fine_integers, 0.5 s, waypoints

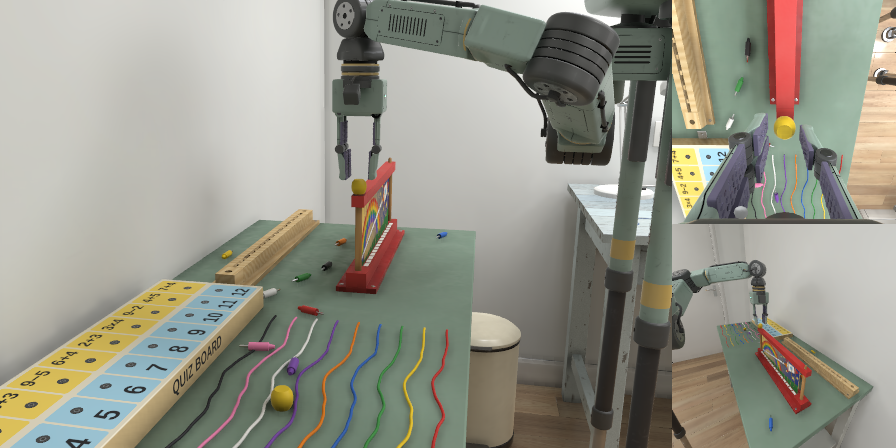R 596 151 977, 0 0 -100, -100 0 0, 33. Base. Camera 395 1236 1145, 21 -95 -23, -98 -22 0
59621,15147,97712,-22196,22191,-63,3343,0,0,0

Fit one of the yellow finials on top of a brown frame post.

59624,15156,97667,-22207,22200,-72,42,0,2,-1
